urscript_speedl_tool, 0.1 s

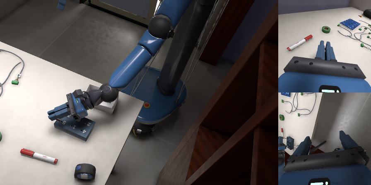R -253 682 1016, -32 87 -39, -17 35 92, 94. L -189 794 478, -88 34 -33, -35 0 94, 8. Camera 884, 13 78 62, 99 -17 0

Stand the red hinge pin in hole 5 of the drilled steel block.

speedl(in_tool([0.000, 0.000, 0.000, 0.00, 0.00, 0.00]), a=5) # right
rq_move(0) # right
speedl(in_tool([0.000, 0.000, 0.000, 0.00, 0.00, 0.00]), a=5) # left
rq_move(240) # left
